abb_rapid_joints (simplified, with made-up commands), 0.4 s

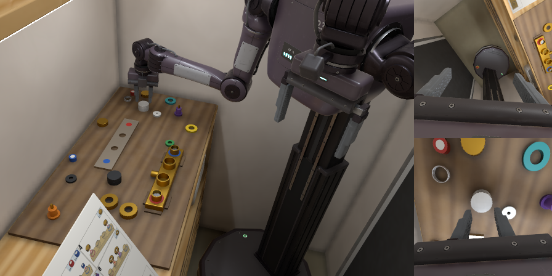R joints 0 6 52 93 20 -98 50, 281 -570 69, -1 -2 -100, -84 54 -1, 39. L joints 166 47 -132 126 -83 48 164, 354 229 482, 0 0 -100, 19 -98 0, 110. Torso joints 885. Base. Camera 786 507 809, -49 -62 -61, -83 54 11
T_ROB_R: MoveAbsJ [0.0,5.5,52.3,93.4,20.3,-97.5,50.1], v10, fine, tool0;
T_ROB_R: g_MoveTo 39.2;
T_ROB_L: MoveAbsJ [165.9,47.5,-131.9,125.7,-82.8,48.2,163.9], v10, fine, tool0;
T_ROB_L: g_MoveTo 110.0;
Set_torso [884.9];
Set_base [0.0,0.0,0.0];

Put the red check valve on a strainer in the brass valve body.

T_ROB_R: MoveAbsJ [10.5,21.1,61.0,68.7,19.0,-92.1,48.5], v300, fine, tool0;
T_ROB_L: MoveAbsJ [165.9,47.5,-132.0,125.7,-82.9,48.2,163.9], v10, fine, tool0;
